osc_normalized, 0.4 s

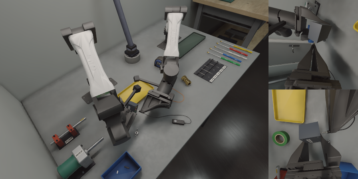R 315 -305 53, -10 32 -94, 96 29 -1, 39. L 353 -266 84, 26 -92 -30, -9 28 -95, 5. Camera 600 -499 626, -50 40 -77, 69 72 -7

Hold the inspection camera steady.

[0.002, 0.001, 0.000, -0.002, 0.005, -0.016, 0.22, -0.019, -0.011, 0.006, -0.005, -0.003, -0.009, 1.00]
